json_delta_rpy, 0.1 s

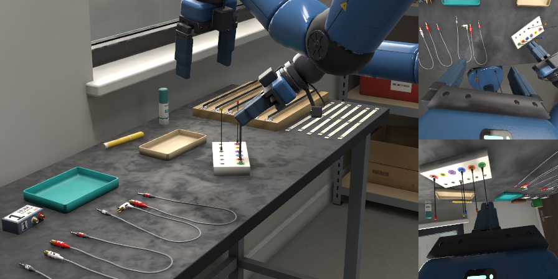R 537 -269 128, 72 28 -63, -37 93 0, 3. L 541 -71 288, 14 -11 -98, -39 -92 5, 94. Camera 62 1073 582, 36 -87 -33, -93 -38 0

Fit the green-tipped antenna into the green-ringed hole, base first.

{"right": {"position": {"x": 0.1, "y": -0.1, "z": -1.0}, "grip": 0.00}}
